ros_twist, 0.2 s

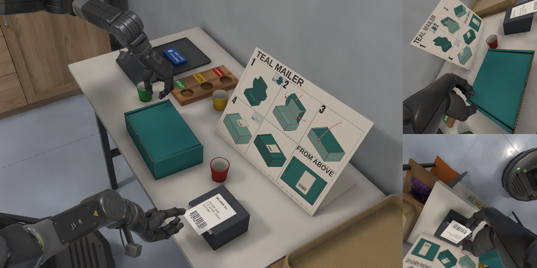R 429 -368 113, 96 19 -21, -22 2 -98, 28, tips 15 26 125, 23 68 126, 6 68 125, -10 40 66, -22 39 60. L 501 73 142, -14 7 -99, -87 46 16, 18, tips 15 -31 124, 24 -64 126, 7 -63 125, -10 -40 66, -21 -39 60. Base. Camera 266 -939 974, 25 67 -70, 94 -34 1

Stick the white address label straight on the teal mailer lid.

right_twist: {linear: {x: 0.022, y: -0.020, z: -0.101}, angular: {x: -0.14, y: -0.06, z: 0.12}}
right_gripper: {position: 0.028}
right_thumb: {thumb_x: 0.000, thumb_y: 0.000, thumb_z: 0.000}
right_index: {index_x: 0.000, index_y: 0.000, index_z: 0.000}
right_middle: {middle_x: 0.000, middle_y: 0.000, middle_z: 0.000}
right_ring: {ring_x: 0.000, ring_y: 0.000, ring_z: 0.000}
right_little: {little_x: 0.000, little_y: 0.000, little_z: 0.000}
left_twist: {linear: {x: 0.000, y: 0.000, z: 0.000}, angular: {x: 0.00, y: 0.00, z: 0.00}}
left_gripper: {position: 0.018}
left_thumb: {thumb_x: 0.000, thumb_y: 0.000, thumb_z: 0.000}
left_index: {index_x: 0.000, index_y: 0.000, index_z: 0.000}
left_middle: {middle_x: 0.000, middle_y: 0.000, middle_z: 0.000}
left_ring: {ring_x: 0.000, ring_y: 0.000, ring_z: 0.000}
left_little: {little_x: 0.000, little_y: 0.000, little_z: 0.000}
cmd_vel: {linear: {x: 0.000, y: 0.000}, angular: {z: 0.00}}
